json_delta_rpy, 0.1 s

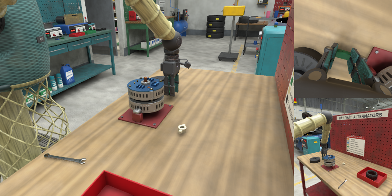R 822 -46 39, 0 0 -100, -36 -93 0, 39. Camera 802 -954 424, -10 90 -42, 100 9 -4

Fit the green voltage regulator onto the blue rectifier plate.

{"arm": {"position": {"x": -3.8, "y": -3.8, "z": 22.5}, "grip": 0.21}}
